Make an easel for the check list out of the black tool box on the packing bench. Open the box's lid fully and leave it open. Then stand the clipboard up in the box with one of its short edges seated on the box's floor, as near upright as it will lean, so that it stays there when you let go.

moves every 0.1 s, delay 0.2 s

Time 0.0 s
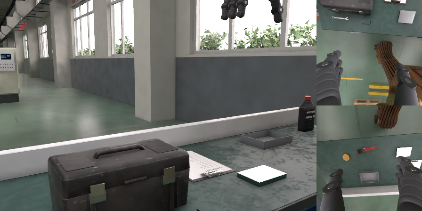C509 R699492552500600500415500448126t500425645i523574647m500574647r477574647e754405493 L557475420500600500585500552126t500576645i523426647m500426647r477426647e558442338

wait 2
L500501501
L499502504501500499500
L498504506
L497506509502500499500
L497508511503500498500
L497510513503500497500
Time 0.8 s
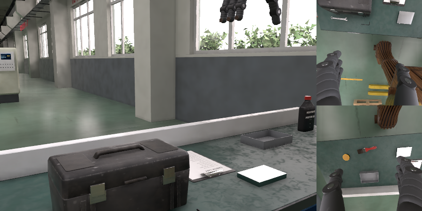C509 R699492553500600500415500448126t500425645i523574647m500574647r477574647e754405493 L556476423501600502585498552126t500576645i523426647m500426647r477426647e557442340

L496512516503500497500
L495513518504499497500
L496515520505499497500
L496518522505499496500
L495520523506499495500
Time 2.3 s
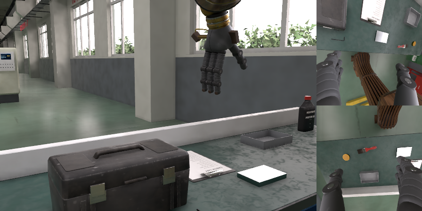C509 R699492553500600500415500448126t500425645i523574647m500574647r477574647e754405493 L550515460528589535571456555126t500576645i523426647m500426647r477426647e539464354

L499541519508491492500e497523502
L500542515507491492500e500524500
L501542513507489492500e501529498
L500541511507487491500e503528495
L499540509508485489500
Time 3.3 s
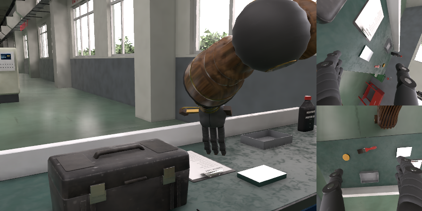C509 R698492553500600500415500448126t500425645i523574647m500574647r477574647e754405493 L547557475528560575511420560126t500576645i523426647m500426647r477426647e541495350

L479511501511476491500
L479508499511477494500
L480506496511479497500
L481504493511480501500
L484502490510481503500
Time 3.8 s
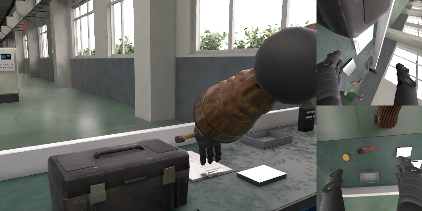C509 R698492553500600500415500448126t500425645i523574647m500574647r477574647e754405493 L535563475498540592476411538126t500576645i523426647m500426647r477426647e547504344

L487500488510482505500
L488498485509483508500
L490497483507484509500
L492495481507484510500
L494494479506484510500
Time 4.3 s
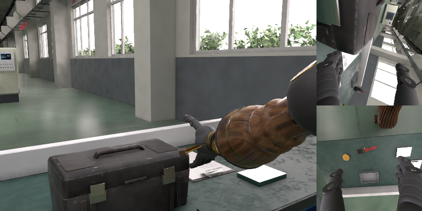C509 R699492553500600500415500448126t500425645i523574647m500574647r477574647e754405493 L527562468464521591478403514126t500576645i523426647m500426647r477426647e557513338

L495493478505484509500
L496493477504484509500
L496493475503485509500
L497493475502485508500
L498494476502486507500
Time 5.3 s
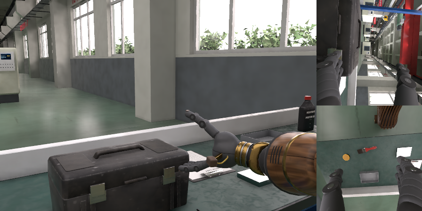C509 R699492553500600500415500448126t500425645i523574647m500574647r477574647e754405493 L522555442419496559505400499126t500576645i523426647m500426647r477426647e577524329

L501496484500492503500
L501497487500493502500
L501498490501494502500
L501498492500496501500
L500499495500498501500
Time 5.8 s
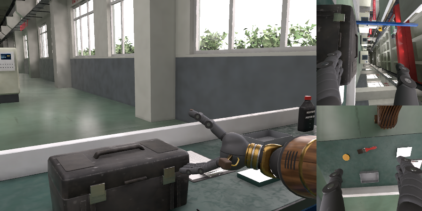C509 R698492553500600500415500448126t500425645i523574647m500574647r477574647e754405493 L523553433412491547510401501126t500576645i523426647m500426647r477426647e584527327

L500499498
L500500499
hold
hold
hold
L488509500501505501500t500492500i500509500m500509500r500509500
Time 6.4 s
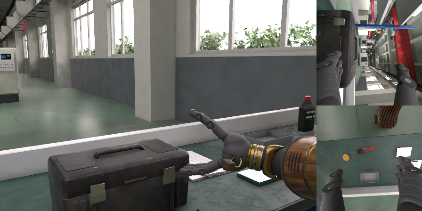C509 R699492553500600500415500448126t500425645i523574647m500574647r477574647e754405493 L523553432411490545511401501126t500576645i523426647m500426647r477426647e584526326

L475518500503511502500t500488500i500512500m500512500r500512500
L469521500503513501500t500489500i500511500m500511500r500511500
L469520500502513500500t500491499i500511499m500511499r500511499
L470517499501513499500t500493500i500504500m500504500r500504500
L470515498501513498500t500494500i500504500m500504500r500504500
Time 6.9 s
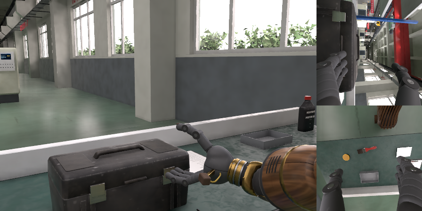C509 R698492553500600500415500448126t500425645i523574647m500574647r477574647e754405493 L511561432421487560513401494105t500563645i523440647m500440647r477440647e572520329

L471513496500513498500t500501500i500502500m500502500r500502500
L472512495499512497500t500490502i500509501m500509501r500509501
L475513499498510497500t500498499i500501500m500501500r500501500
L478515504498508497500t500491500i500504500m500504500r500504500
L483517508498505497500t500482499i500509500m500509500r500509500
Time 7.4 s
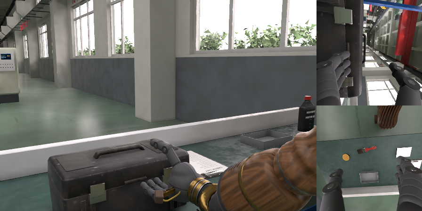C509 R699491552500600500415500447126t500425645i523574647m500574647r477574647e754405493 L495569431437490577507401493090t500556646i523448647m500448647r477448647e564516333

L489517508t500502499i500498499m500498499r500498499
L496510504i500495500m500495500r500495500
L499503499500500500500
R499499499 L499500497i500497500m500497500r500497500
hold
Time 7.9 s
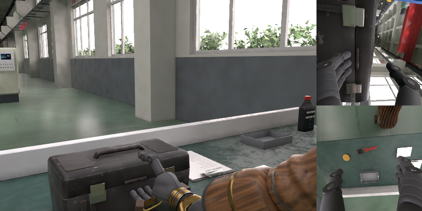C509 R699492552500600500415500448126t500425645i523574647m500574647r477574647e754405493 L490576434440492580504400494091t500555645i523446647m500446647r477446647e567525337

L499500501t500492500i500503500m500503500r500503500
L497503507t500492500i500504500m500504500r500504500
L494505513t500494500i500504500m500504500r500504500
L492504514t500499500i500504500m500504500r500504500
L494503511i500504500m500504500r500504500
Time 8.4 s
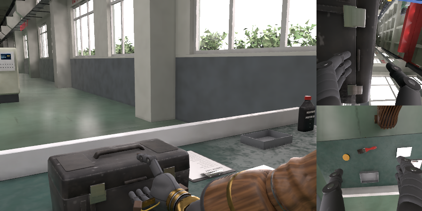C509 R699492552500600500415500448126t500425645i523574647m500574647r477574647e754405493 L488577437440492580504400494083t500550645i523449647m500449647r477449647e568529339

L497500506t500499500i500504500m500504500r500504500
L498495502t500498500i500505500m500505500r500505500
L499491502t500497500i500505500m500505500r500505500
R500500500 L499489502t500497500i500505500m500505500
L499487502t500497500i500505500m500505500r500505500
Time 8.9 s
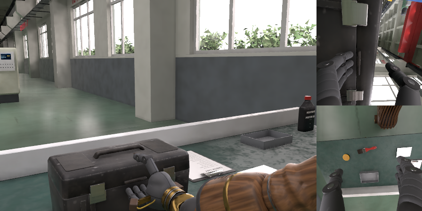C509 R699492552500600500415500448126t500425645i523574647m500574647r477574647e754405493 L487576439440493580504400495076t500549645i523455647m500455647r477452646e568530341

L499486503t500497500i500505500m500500499r500506500
L497484508500497500500t500497500i500505500m500500499r500501500
L495483511499495499500t500497500i500505500m500499500
L494479514499495499500t500496500i500505500m500500501
R500500501 L493474516499496499500t500495500i500505500
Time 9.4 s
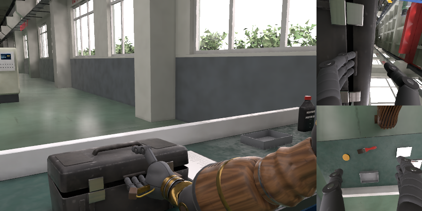C509 R698492552500600500415500448126t500425645i523574647m500574647r477574647e754405493 L485570442437496578503400497072t500545645i523460647m500455646r477453646e563524339

R500500500 L492469517500496499500t500495500i500499500m500501500
L491468517500496500500t500495500i500499500
R500500501 L490468519499496500500t500495500i500499500
L490469520499496499500t500495500
L489471521499496499500t500495500
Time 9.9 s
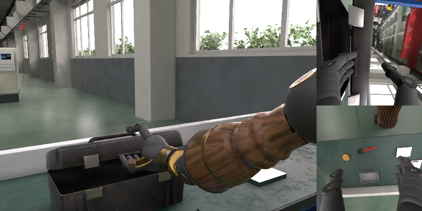C509 R698492552500600500415500448126t500425645i523574647m500574647r477574647e754405493 L480555450431499573501400499066t500539645i523461646m500455646r477452646e553512342

L488473522499495499500t500495500
L487476522499495499500t500495500
L487478522499496499500t500495500
R501499499 L487481523499496499500t500495500
R500500500 L487485522499496499500t500495500
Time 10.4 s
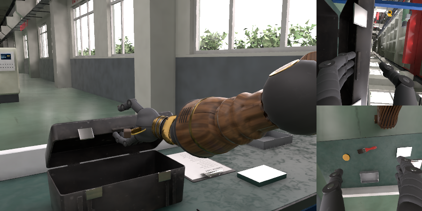C509 R699492552500600500415500448126t500425645i523574647m500574647r477574647e754405493 L473541462425502566499400502060t500532645i523459646m500455646r477454646e550515348

L488488521499497499500t500495500i500501500
L488490520499497499500t500494500i500501500
L489492520499497499500t500495500i500501500
L490494521499497499500t500495500i500501500
L491495521499497499500t500494500i500499500
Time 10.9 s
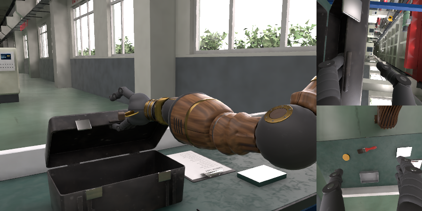C509 R698492553500600500415500448126t500425645i523574647m500574647r477574647e754405493 L466535473421505561496400503052t500525645i523458647m500455646r477454646e553532362

L491497521499496499500t500495500i500499500
L489498522499496499500t500495500
L487498524499496499500t500495500
R500499500 L486498525499496499500t500495500
L486499525499496498500t500495500
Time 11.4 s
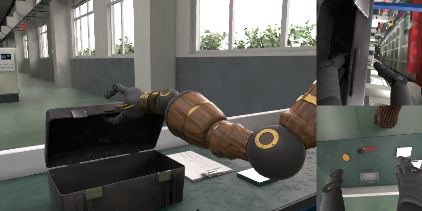C509 R699492552500600500415500448126t500425645i523574647m500574647r477574647e754405493 L460533486417508556494400504045t500518645i523458647m500455646r477453646e555543383

L486501523499497498500t500495500
L487502521499497499500t500495500
L489503518500497499500t500495500
L491504515500497499500t500498499i500501500m500501500r500501500
L493504511499498499500t500495497i500502500m500503500r500503500
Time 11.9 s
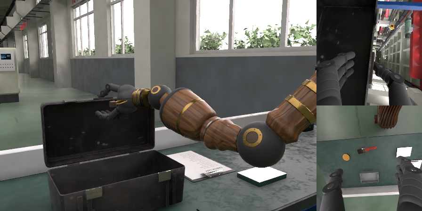C509 R699492553500600500415500448126t500425645i523574647m500574647r477574647e754405493 L452534498414510550491401505041t500513646i523458647m500455646r477454646e556544405

L495505507499498499500t500491496i500504500m500505500r500505500
L498504503t500488494i500506499m500506500r500506500
Li500505500
Lt500487495i500505500m500504500r500504500
Lm500503500r500503500
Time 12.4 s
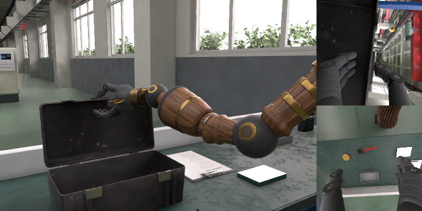C509 R699492553500600500415500448126t500425645i523574647m500574647r477574647e754405493 L450534502413511548490401506033t500511644i523463646m500461646r477459646e557543412

hold
hold
Lr500501500
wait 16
L500506498
hold
hold
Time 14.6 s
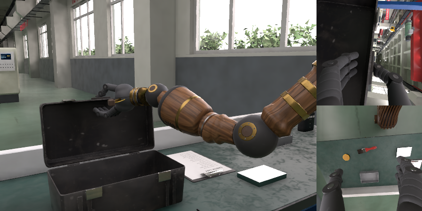C509 R699492552500600500415500448126t500425645i523574647m500574647r477574647e754405493 L450534502413511548490401506027t500508644i523466646m500463646r477462646e557543412

hold
hold
L501505496
hold
hold
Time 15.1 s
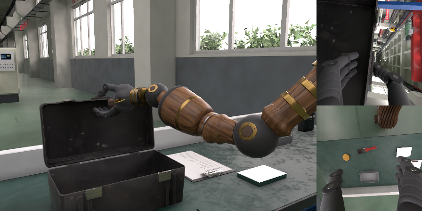C509 R699492552500600500415500447126t500425645i523574647m500574647r477574647e754405493 L450534502413511548490401506027t500508644i523466646m500463646r477462646e557543411

hold
L499507500
hold
hold
R499500499 L500506496
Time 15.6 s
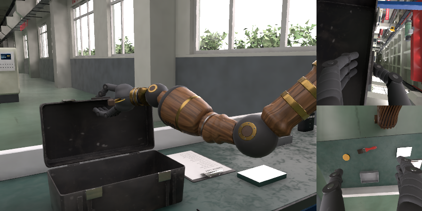C509 R699492553500600500415500448126t500425645i523574647m500574647r477574647e754405493 L450534503413511548490401506027t500508644i523466646m500463646r477462646e557543412

hold
hold
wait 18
L497507502497500498500
L494508507495500496500
L493508508494500496500
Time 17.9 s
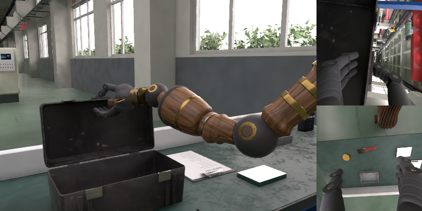C509 R699492552500600500415500448126t500425645i523574647m500574647r477574647e754405493 L449534503413512548490401506027t500508644i523466646m500463646r477462646e556543413

L494508507494499496500
L495508506495499496500
L497508504496500497500
hold
L500506498
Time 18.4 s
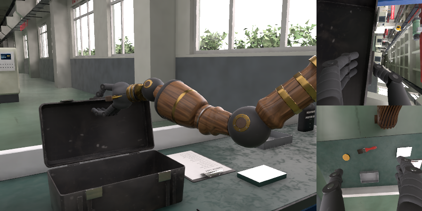C509 R699492553500600500415500448126t500425645i523574647m500574647r477574647e754405493 L446535508414521546484403516027t500508644i523466646m500463646r477462646e555538421

hold
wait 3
Lt500498500i500494501m500497501r500495501
Lt500517507i500476502m500487503r500477501
Lt500541508i500453496m500478502r500456496
Lt500559501i500442483m500470500r500450487
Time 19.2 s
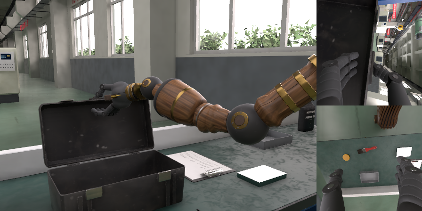C509 R699492552500600500415500448126t500425645i523574647m500574647r477574647e754405493 L446536508414523546483403517030t500510645i523463647m500462647r477459647e555538421

Li500463487m500479498r500460483
Lt500530494i500481489m500485497
Lt500518494i500490493r500489491
Lt500512495i500492494
Lt500507497
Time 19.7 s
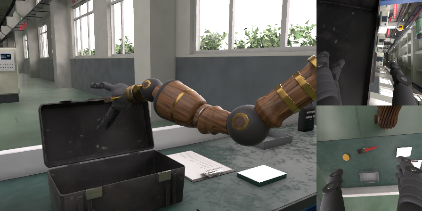C509 R698492552500600500415500448126t500425645i523574647m500574647r477574647e754405493 L446537508414523546483403517121t500567648i523404635m500429647r477401632e555539420

L509498493m500499500r500498499
L523494483
L531493480500500499500
L533496483501499497500
L531502490502497493500i500498498
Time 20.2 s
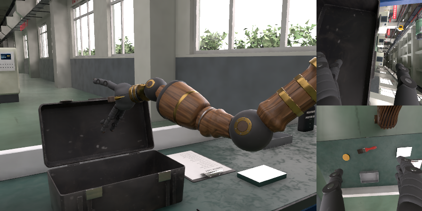C509 R698492553500600500415500448126t500425645i523574647m500574647r477574647e754405493 L453536503414523546483403517126t500576645i523399630m500426647r477397628e557544411

L528510499502496490500
L527516506502495487500
L526519509502494485500
R500500500 L525519509502493483500
L526520508501492483500
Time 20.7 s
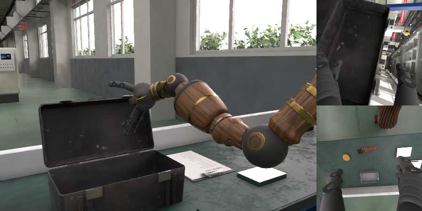C509 R699492552500600500415500448126t500425645i523574647m500574647r477574647e753404493 L469541502417537542465407512126t500576645i523399631m500426647r477397629e564549412

L527519509501493483500
L527518510501493483500
L528518509501493483500
R500499500 L528518509501493483500
L528518510501493483500
